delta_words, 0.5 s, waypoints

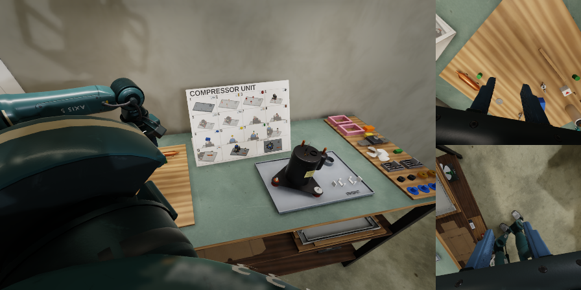R 471 276 -105, 0 100 -1, 12 -1 -99, 48. L -222 400 412, -4 100 5, -70 1 -72, 42. Base. Head 48 41. Camera 554, 0 66 75, 100 0 0

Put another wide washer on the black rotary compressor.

R right 0 L left 190 down 41 away 19 tipnear 2 ccw 1 tipright 1 B500500500
